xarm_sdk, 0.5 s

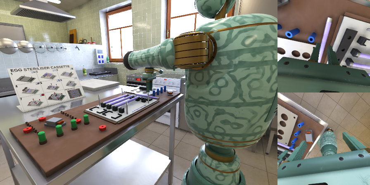R 425 -338 212, 0 0 -100, -57 -82 0, 110. L 501 -43 84, 0 0 -100, -18 98 0, 23. Base. Camera -160 669 323, 71 -65 -26, -68 -73 -3
right.set_servo_cartesian([425.0, -338.4, 212.1, 179.9, 0.0, -35.1])
right.set_gripper_position(850)
left.set_servo_cartesian([500.5, -42.7, 84.2, 179.9, 0.2, -169.8])
left.set_gripper_position(178)
base.move(0.0, 0.0, 0.0)

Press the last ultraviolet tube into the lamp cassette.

right.set_servo_cartesian([425.2, -338.3, 212.1, 179.9, 0.0, -35.1])
left.set_servo_cartesian([501.0, -41.5, 34.8, 179.9, 0.3, -169.8])
base.move(0.1, 0.1, 0.0)
